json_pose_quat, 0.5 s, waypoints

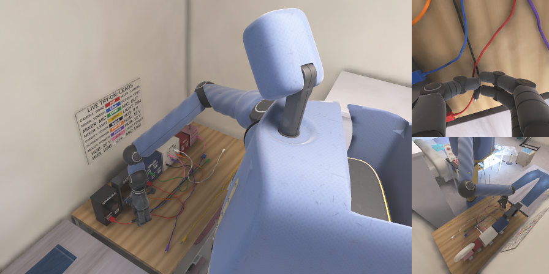R 592 -263 39, 1 11 -99, -79 61 6, 0, tips 0 -13 159, 15 6 160, -15 10 160. Base. Camera 96 514 1234, 19 -76 -61, -96 -28 4
{"arm": {"position": [0.592, -0.263, 0.039], "rotation": [0.028, -0.440, 0.896, 0.047], "gripper": 0.000, "thumb": [0.000, -0.013, 0.159], "index": [0.015, 0.006, 0.160], "middle": [-0.015, 0.010, 0.160]}, "base": [0.000, 0.000, 0.000]}

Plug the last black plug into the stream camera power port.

{"arm": {"position": [0.621, -0.248, 0.038], "rotation": [0.065, -0.165, 0.981, 0.072], "thumb": [0.000, -0.010, 0.157], "index": [0.015, 0.004, 0.159], "middle": [-0.015, 0.007, 0.159]}}
